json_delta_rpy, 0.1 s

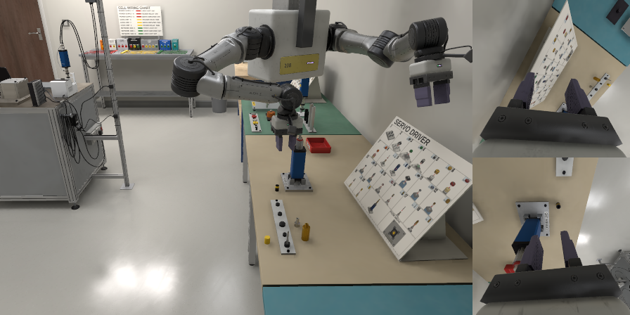R 360 -274 171, 0 0 -100, -34 -94 0, 34. L 712 -75 388, 36 -3 -93, -13 -99 -2, 55. Base. Camera 1199 -979 633, -78 47 -42, 51 86 0

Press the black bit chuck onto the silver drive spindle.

{"right": {"position": {"x": 0.5, "y": -6.4, "z": -23.1}, "grip": 0.30}}
